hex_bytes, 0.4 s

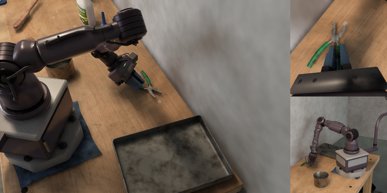R -35 724 697, 70 66 -27, -35 0 -94, 11. Camera 756, -1 75 66, 100 1 0

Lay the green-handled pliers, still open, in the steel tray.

AFDA3B7B38247F67E3FEE
